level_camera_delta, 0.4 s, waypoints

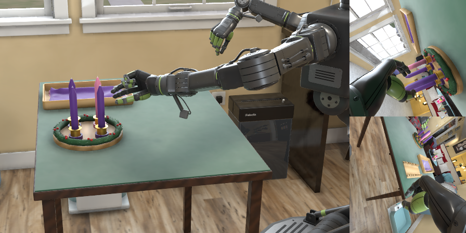R 193 619 2252, -19 97 15, -62 0 -78, 5, tips 15 32 124, 16 61 125, 6 44 74, -10 40 66, -22 39 60. L -166 580 1587, -93 27 -23, 25 4 -97, 47, tips 15 -16 124, 24 -78 125, 6 -78 125, -10 -40 65, -21 -39 59. Base. Camera 720, 0 38 93, 100 -1 0

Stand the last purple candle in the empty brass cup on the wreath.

R500500500500500500501t501501500i500501500m500500500r500500500l500500500 L562470517500499500503t500502500i500499500m500499500r500500501l500500500 B500500500
